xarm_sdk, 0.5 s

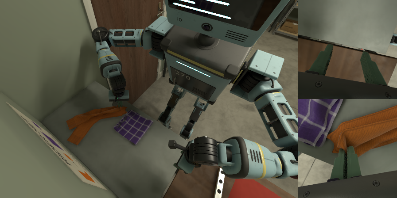R 388 -301 862, 6 -6 -100, 69 -72 8, 3. L 482 156 968, 0 -20 -98, -100 -1 1, 53. Base. Camera 694 129 1617, -48 -34 -81, -59 81 2
right.set_servo_cartesian([387.9, -301.0, 862.3, 175.4, -0.1, 43.8])
right.set_gripper_position(26)
left.set_servo_cartesian([481.8, 156.2, 968.0, 179.6, -11.8, -89.4])
left.set_gripper_position(412)
base.move(0.0, 0.0, 0.0)

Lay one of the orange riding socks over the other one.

right.set_servo_cartesian([374.4, -286.0, 829.6, 175.8, -0.1, 44.0])
right.set_gripper_position(245)
left.set_servo_cartesian([481.8, 156.0, 967.8, 179.6, -11.8, -89.4])
